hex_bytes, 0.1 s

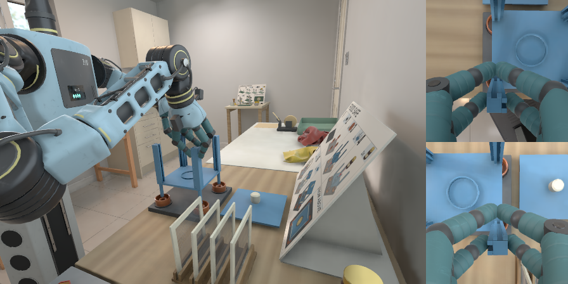R -49 162 542, 16 92 36, 91 0 -41, 0, tips 19 -6 129, 19 7 128, -19 16 131, -19 -14 130. L -102 162 685, 35 92 -16, -41 0 -91, 0, tips 19 5 129, 19 -7 128, -19 -15 131, -19 15 131. Base. Camera 349, -2 26 96, 100 6 0

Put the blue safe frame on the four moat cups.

7EB7FB82B800800800FFF8007D681480084381D80083B81F8007C181F7E980482C800800800FFF8008378168007B28218007B681F80084E81F800800800
